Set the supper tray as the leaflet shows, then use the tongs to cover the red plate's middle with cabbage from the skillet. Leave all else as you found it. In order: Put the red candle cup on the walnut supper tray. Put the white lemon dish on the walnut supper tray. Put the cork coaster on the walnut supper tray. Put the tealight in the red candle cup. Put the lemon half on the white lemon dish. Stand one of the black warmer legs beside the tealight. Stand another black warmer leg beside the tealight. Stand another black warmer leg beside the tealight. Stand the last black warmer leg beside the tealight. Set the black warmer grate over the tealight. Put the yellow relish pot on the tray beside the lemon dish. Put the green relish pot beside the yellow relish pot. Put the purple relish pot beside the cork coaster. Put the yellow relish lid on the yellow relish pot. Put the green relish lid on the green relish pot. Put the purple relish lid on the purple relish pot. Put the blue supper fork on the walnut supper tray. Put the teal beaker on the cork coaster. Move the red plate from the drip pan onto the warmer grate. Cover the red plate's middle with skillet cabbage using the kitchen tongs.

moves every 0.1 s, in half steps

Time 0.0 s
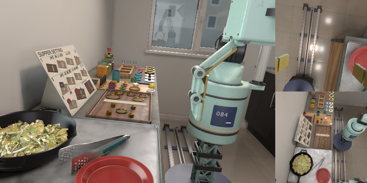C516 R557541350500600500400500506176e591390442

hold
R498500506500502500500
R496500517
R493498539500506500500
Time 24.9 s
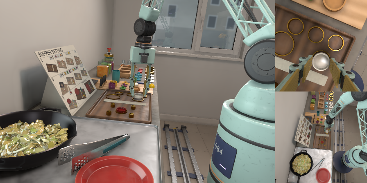C516 R508581528500600500598500518052e540388496

R500516500
R500520500
R500518500
R500510500
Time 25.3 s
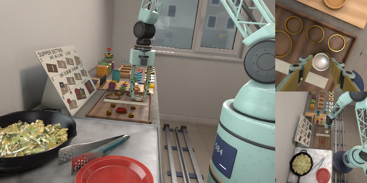C516 R508585528500600499598500518052e538390498

R500504500500500500510
R500502500500500500509
hold
hold
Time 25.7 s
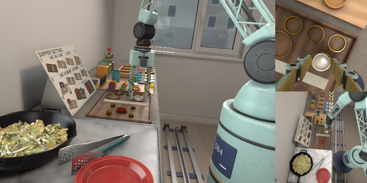C516 R508586528500600499598500518062e538391498

R500498500
R500488500
R501478503
R497464518500494500500
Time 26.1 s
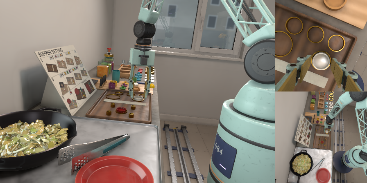C516 R508583528500600500598500518062e539389497

R493460541500486500500
R492468568500476500500
R492480589500470500524
R489492604500468500500
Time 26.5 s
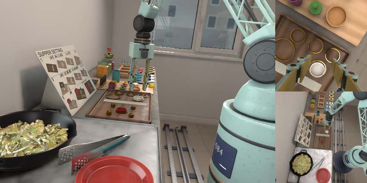C516 R506576541500600499594500534062e544388500

R488498609500468500500
R489504611503468499500
R490504610504468501500
R490508595504472501500
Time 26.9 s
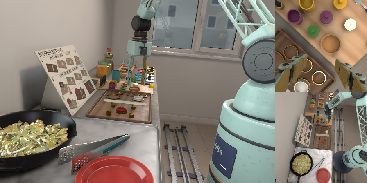C516 R504576565500600498583501555086e545395511

R491514576504478501500
R494518551504486501500
R498518528
R499510509504498501500
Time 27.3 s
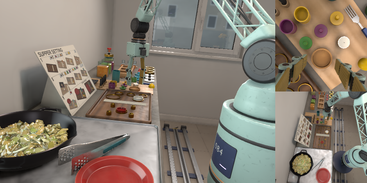C516 R503579576501600498576501565086e544402519

hold
hold
R500502500502500501500
hold
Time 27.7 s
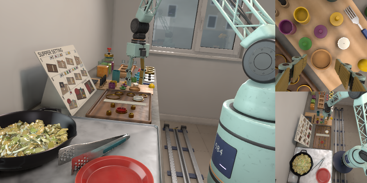C516 R502580577500600500576500565086e544402518

R500500500
R500500500
R500510500
R500522500
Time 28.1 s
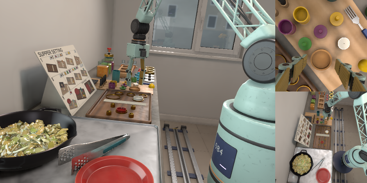C516 R503581577500600500576500565086e544402519

R500530500
R500526500
R500514500
hold
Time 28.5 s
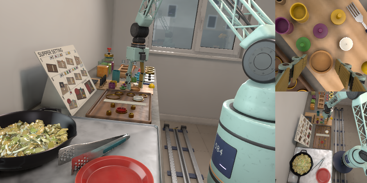C516 R503586577500600500576500565086e542405521

hold
R500500500500500500480
hold
hold
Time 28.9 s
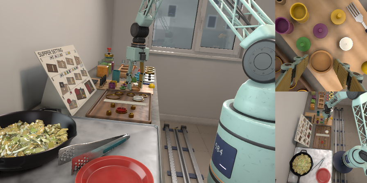C516 R503585577500600500576500565072e542405521

hold
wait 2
R500500500500500500494
R500492500
R499480497
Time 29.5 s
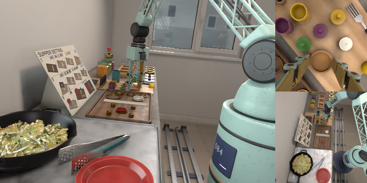C516 R503584577500600500576500565070e542405521

R491464484
R480456469
R464462446
R452472428
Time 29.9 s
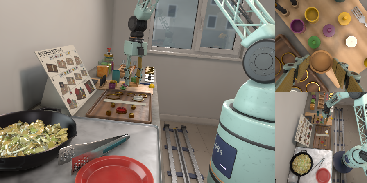C516 R497576568500600500576500565070e542398513

R444484415
R444492413
R443498414
R445502414
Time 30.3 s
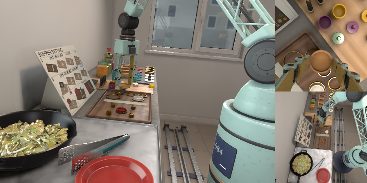C516 R485575550501600501576499565070e535395501

R444506415
R448512418
R454520429
R464526446
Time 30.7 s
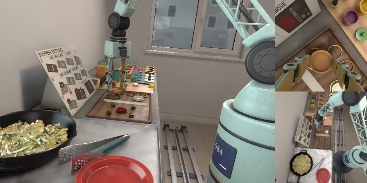C516 R475578533501600501576498565070e526395492

R480526469
R492524487
hold
R502504501
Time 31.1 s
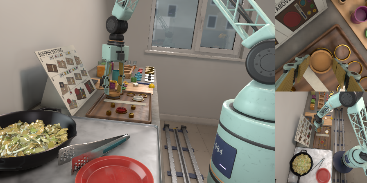C516 R473582531500600500576500565070e523397492

hold
R500500500
R500502500
R499508502
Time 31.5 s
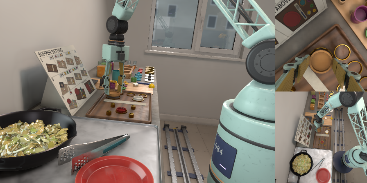C516 R473582530500600500576500565070e523397492

R499516502
R499520502
R500518500
R500512500
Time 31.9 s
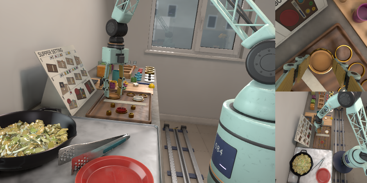C516 R473585531500600500576500565070e521400494

R500504500500500500510
R500504500500500500509
hold
hold
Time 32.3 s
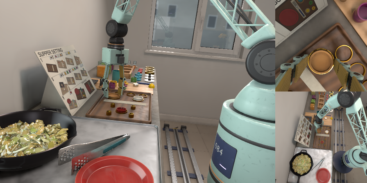C516 R473586531500600499576500565080e521400494

R500496500
R500488500
R501476503
R507460517
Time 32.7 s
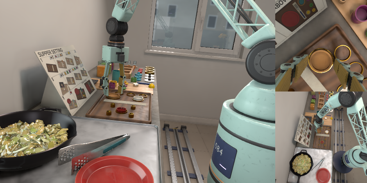C516 R473582531500600500576500565080e522398493

R518450537
R529458567
R541472589500500500472
R546490602
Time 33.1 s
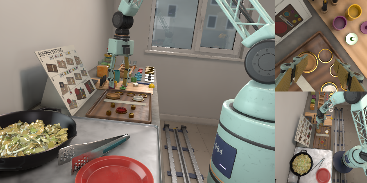C516 R480574546500600499576501565078e531395497

R548496603
R548502603
R548502603
R548500603
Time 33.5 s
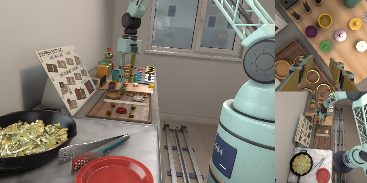C516 R490574568500600498576501565052e538398510

R546502602
R548504603
R546504602
R542510590
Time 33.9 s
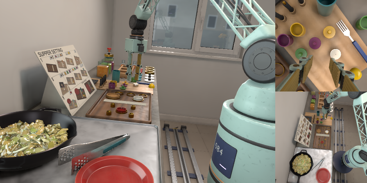C516 R500575590500600498576502565052e545404522

R534514574
R522518549
R511518527
R503510509
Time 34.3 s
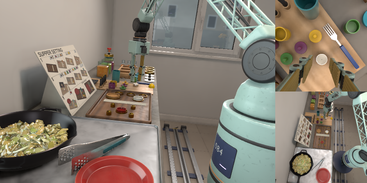C516 R504578599500600498576501565052e547409529

hold
hold
hold
R498506499
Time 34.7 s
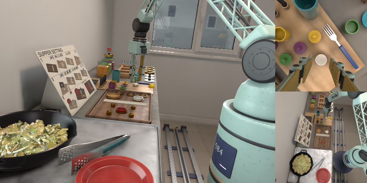C516 R504578599500600500576500565052e547409529

R498514499
R498524499
R500530500
R500526500
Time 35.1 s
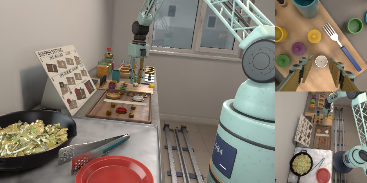C516 R504583599500600500576500565052e546412530

R500518500
hold
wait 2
R500500500500500500481
hold
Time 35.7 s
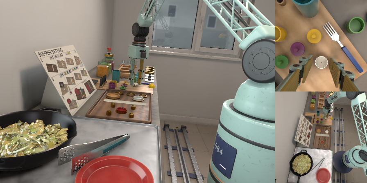C516 R504585599500600500576500565052e545413531

hold
hold
hold
hold
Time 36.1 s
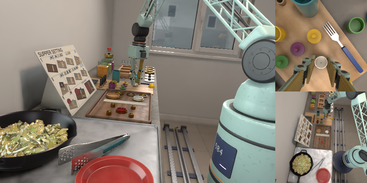C516 R504585599500600500576500565036e545413531

R500494500
R501484498500500500495
R499472487
R497460466
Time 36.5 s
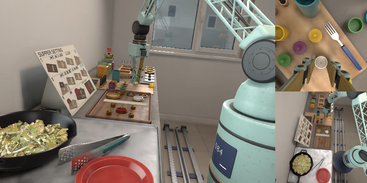C516 R504581597500600500576500565036e546411530

R490458440
R487468413
R486484398
R486492390
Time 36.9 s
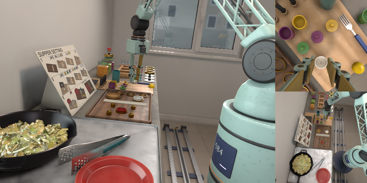C516 R501575578500600502576499565036e545400518

R486498393
R486500393
R485500392
R486500390
